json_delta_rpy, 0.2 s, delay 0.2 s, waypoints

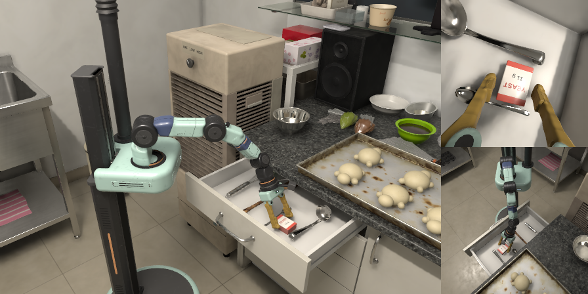R 517 -5 699, 39 -31 -87, -61 -79 1, 66. Camera 394 -1060 1593, -8 86 -50, 100 9 0

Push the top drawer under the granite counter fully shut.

{"arm": {"position": {"x": -2.9, "y": -2.8, "z": 43.4}, "rotation": {"roll": -1.0, "pitch": 1.4, "yaw": 15.2}}}
